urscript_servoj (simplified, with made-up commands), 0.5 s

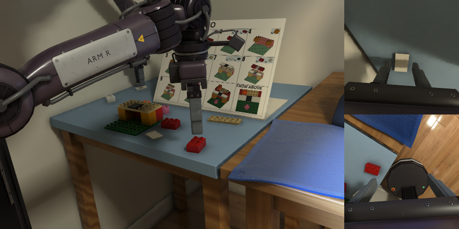R joints 4 -4 -42 99 1 -104 41, 373 45 885, 0 0 -100, 0 -100 0, 110. L joints 20 85 -89 52 -25 31 -81, 163 735 792, 0 0 -100, 38 -92 0, 47. Torso joints 820. Base. Camera 365 -581 1129, -6 93 -35, 100 3 -9
right: servoj([0.0759, -0.0612, -0.7304, 1.7268, 0.0240, -1.8237, 0.7090])
right: rq_move(0)
left: servoj([0.3539, 1.4865, -1.5453, 0.9054, -0.4416, 0.5348, -1.4195])
left: rq_move(147)
set_torso([0.820])
set_base([0.000, 0.000, 0.0000])

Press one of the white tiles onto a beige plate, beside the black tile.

left: servoj([0.3390, 1.4251, -1.5506, 0.8330, -0.4244, 0.5480, -1.4150])
left: rq_move(240)
set_base([0.000, 0.000, -0.0004])
